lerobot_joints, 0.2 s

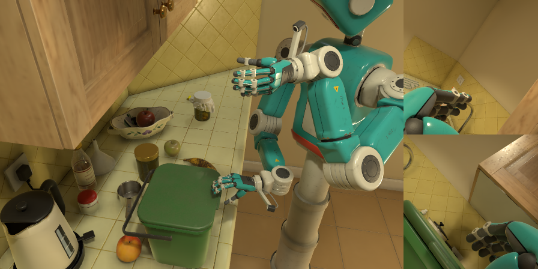R joints 20 6 -66 81 -72 -86 97, 359 -32 1116, 75 -32 -58, 53 -23 81, 47, tips 10 3 82, 14 60 82, 2 60 83, -8 60 80, -18 59 72. L joints 67 15 -33 124 3 -90 125, 391 34 1500, 72 -70 2, -69 -72 -5, 63, tips 10 8 81, 14 -69 82, 3 -70 83, -8 -70 80, -19 -69 68. Torso joints 629. Camera 720 407 1716, -46 -67 -58, -83 56 0
{"right_j1.pos": 19.9, "right_j2.pos": 6.0, "right_j3.pos": -66.5, "right_j4.pos": 80.6, "right_j5.pos": -72.1, "right_j6.pos": -85.9, "right_j7.pos": 96.7, "right_grip.pos": 75, "right_thumb_x.pos": 9.9, "right_thumb_y.pos": 2.6, "right_thumb_z.pos": 82.2, "right_index_x.pos": 14.4, "right_index_y.pos": 59.9, "right_index_z.pos": 82.2, "right_middle_x.pos": 2.4, "right_middle_y.pos": 59.5, "right_middle_z.pos": 82.5, "right_ring_x.pos": -8.2, "right_ring_y.pos": 60.1, "right_ring_z.pos": 80.5, "right_little_x.pos": -17.7, "right_little_y.pos": 58.7, "right_little_z.pos": 72.1, "left_j1.pos": 67.3, "left_j2.pos": 15.3, "left_j3.pos": -33.0, "left_j4.pos": 124.3, "left_j5.pos": 3.2, "left_j6.pos": -90.0, "left_j7.pos": 124.6, "left_grip.pos": 100, "left_thumb_x.pos": 9.9, "left_thumb_y.pos": 7.6, "left_thumb_z.pos": 81.3, "left_index_x.pos": 13.9, "left_index_y.pos": -69.4, "left_index_z.pos": 82.1, "left_middle_x.pos": 2.6, "left_middle_y.pos": -69.7, "left_middle_z.pos": 82.7, "left_ring_x.pos": -8.3, "left_ring_y.pos": -70.2, "left_ring_z.pos": 80.2, "left_little_x.pos": -18.6, "left_little_y.pos": -68.6, "left_little_z.pos": 67.6, "t1.pos": 629.1}

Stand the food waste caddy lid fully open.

{"right_j1.pos": 20.9, "right_j2.pos": 7.6, "right_j3.pos": -65.2, "right_j4.pos": 80.9, "right_j5.pos": -70.7, "right_j6.pos": -84.2, "right_j7.pos": 96.9, "right_grip.pos": 75, "right_thumb_x.pos": 9.9, "right_thumb_y.pos": 1.9, "right_thumb_z.pos": 81.9, "right_index_x.pos": 14.3, "right_index_y.pos": 60.2, "right_index_z.pos": 82.1, "right_middle_x.pos": 2.4, "right_middle_y.pos": 59.6, "right_middle_z.pos": 82.5, "right_ring_x.pos": -7.8, "right_ring_y.pos": 60.4, "right_ring_z.pos": 80.1, "right_little_x.pos": -18.3, "right_little_y.pos": 60.8, "right_little_z.pos": 70.9, "left_j1.pos": 67.3, "left_j2.pos": 15.3, "left_j3.pos": -33.0, "left_j4.pos": 124.3, "left_j5.pos": 3.2, "left_j6.pos": -90.0, "left_j7.pos": 124.6, "left_grip.pos": 100, "left_thumb_x.pos": 9.9, "left_thumb_y.pos": 7.6, "left_thumb_z.pos": 81.3, "left_index_x.pos": 13.9, "left_index_y.pos": -69.4, "left_index_z.pos": 82.1, "left_middle_x.pos": 2.6, "left_middle_y.pos": -69.7, "left_middle_z.pos": 82.7, "left_ring_x.pos": -8.3, "left_ring_y.pos": -70.2, "left_ring_z.pos": 80.2, "left_little_x.pos": -18.6, "left_little_y.pos": -68.6, "left_little_z.pos": 67.6, "t1.pos": 629.1}
